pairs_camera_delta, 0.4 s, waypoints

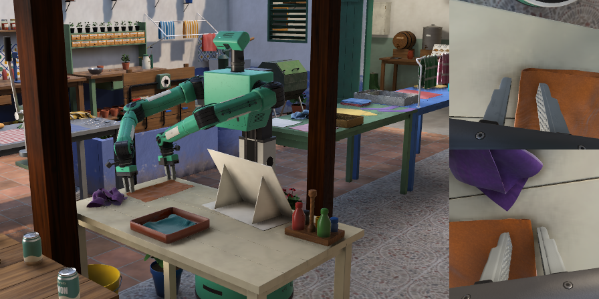R -465 198 2840, 14 98 12, -73 2 69, 30. L -280 147 3040, 14 98 12, 73 -2 -69, 30. Base. Camera 887, -1 -97 -24

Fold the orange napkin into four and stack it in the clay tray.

R: position x=-9 y=-16 z=+4 rotation rx=+0.0 ry=+0.0 rz=+0.1 | L: position x=-9 y=-17 z=+4 rotation rx=+0.0 ry=-0.1 rz=+0.1 | base forward=+0 left=+0 turn_left=+0.0
